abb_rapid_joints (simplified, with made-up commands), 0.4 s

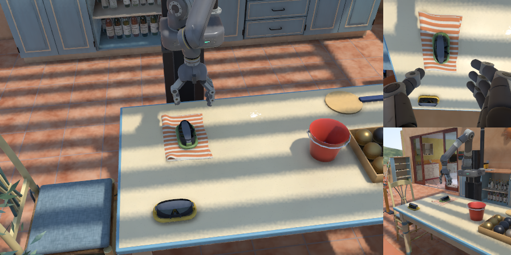R joints -51 32 -61 126 -124 -51 64, 485 -9 235, 2 0 -100, -1 100 0, 106, tips 0 -66 176, 30 63 178, 0 63 178, -30 63 178. Torso joints 829. Camera 1703 -139 1203, -73 7 -68, 12 99 -2
MoveAbsJ [-50.8,32.3,-60.7,126.3,-123.7,-51.0,64.4], v10, fine, tool0;
g_MoveTo 105.7;
Set_thumb [0.0,-65.9,175.7];
Set_index [30.3,63.0,177.8];
Set_middle [0.0,63.2,177.9];
Set_ring [-30.3,63.1,177.8];
Set_torso [828.5];

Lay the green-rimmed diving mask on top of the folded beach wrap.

Stop;
